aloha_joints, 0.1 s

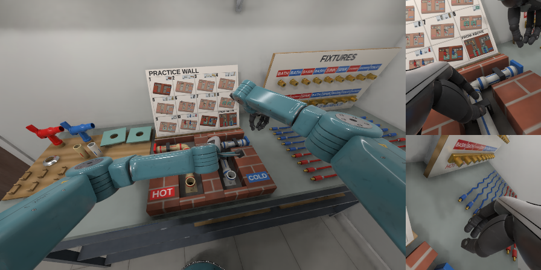R joints 89 15 -84 52 45 -102 107, 646 -252 97, -1 -3 -100, 28 -96 2, 11, tips 16 34 124, 24 60 125, 7 60 125. L joints 67 11 -80 102 14 -79 107, 512 -85 67, 18 -45 -88, -97 -20 -9, 6, tips 15 -32 124, 16 -62 125, 6 -43 72. Torso joints 298. Base. Head 0 43. Camera 155 -1 508, 73 0 -68, 0 -100 0
[1.162, 0.188, -1.405, 1.772, 0.247, -1.380, 1.871, 0.06, 0.015, -0.032, 0.124, 0.016, -0.062, 0.125, 0.006, -0.043, 0.072, 1.554, 0.263, -1.460, 0.900, 0.784, -1.773, 1.861, 0.12, 0.016, 0.034, 0.124, 0.024, 0.060, 0.125, 0.007, 0.060, 0.125, 0.298, 0.000, 0.000, 0.000, -0.002, 0.751]

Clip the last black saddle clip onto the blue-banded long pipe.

[1.166, 0.182, -1.407, 1.767, 0.249, -1.388, 1.866, 0.00, 0.015, -0.037, 0.124, 0.016, -0.057, 0.125, 0.006, -0.043, 0.075, 1.554, 0.264, -1.459, 0.901, 0.784, -1.773, 1.861, 0.12, 0.016, 0.034, 0.124, 0.024, 0.060, 0.126, 0.007, 0.060, 0.125, 0.297, 0.000, 0.000, 0.000, -0.001, 0.751]
